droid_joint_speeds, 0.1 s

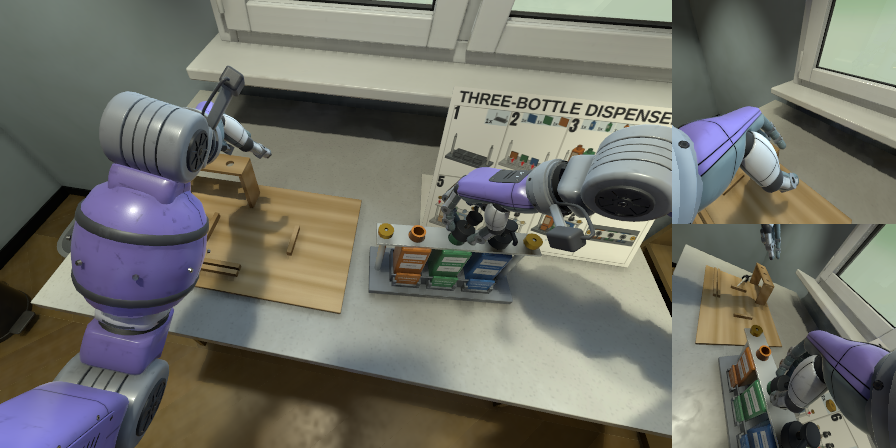R joints 110 70 -108 123 66 -37 19, 439 -183 168, 1 1 -100, 73 68 1, 23, tips 17 26 124, 23 62 125, 6 66 125, -10 41 57. L joints 41 13 -11 126 1 -93 72, 538 157 244, 44 -44 -78, -71 -71 0, 27, tips 15 -18 124, 15 -76 126, 7 -44 74, -10 -40 66. Torso joints 457. Base. Head 3 54. Camera 147 4 573, 58 3 -81, 5 -100 0

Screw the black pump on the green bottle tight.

[0.00, 0.00, 0.00, 0.00, 0.00, 0.00, 0.00, 0.91, -0.012, 0.001, 0.000, 0.000, 0.000, 0.000, 0.000, 0.000, 0.000, 0.000, 0.007, -0.011, 0.00, 0.00, 0.00, 0.00, 0.00, 0.00, 0.00, 0.72, 0.000, 0.000, 0.000, 0.000, 0.000, 0.000, 0.000, 0.000, 0.000, 0.000, 0.000, 0.000, 0.000, 0.000, 0.000, 0.00, 0.00, 0.00]
